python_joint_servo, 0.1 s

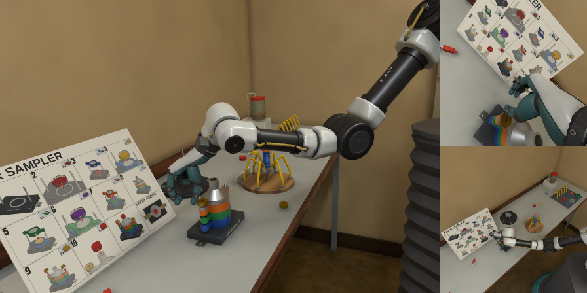R joints 36 9 69 -13 -73 35, 612 -366 113, 0 0 -100, 79 -62 0, 26, tips 19 29 124, 24 70 126, 7 70 126, -10 40 66, -22 39 59. Torso joints 402. Base. Camera 796 370 461, -35 -90 -28, -92 38 -7
arm.servo_j([0.624, 0.157, 1.202, -0.234, -1.278, 0.618])
arm.gripper.move(0.026)
arm.move_thumb(0.019, 0.029, 0.124)
arm.move_index(0.024, 0.070, 0.126)
arm.move_middle(0.007, 0.070, 0.126)
arm.move_ring(-0.010, 0.040, 0.066)
arm.move_little(-0.022, 0.039, 0.059)
torso.move(0.402)
base.move(0.000, 0.000, 0.000)

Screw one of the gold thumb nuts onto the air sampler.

arm.servo_j([0.554, 0.169, 1.314, -0.219, -1.324, 0.611])
arm.gripper.move(0.027)
arm.move_thumb(0.013, 0.027, 0.124)
arm.move_middle(0.007, 0.070, 0.125)
arm.move_ring(-0.010, 0.041, 0.065)
arm.move_little(-0.021, 0.039, 0.059)
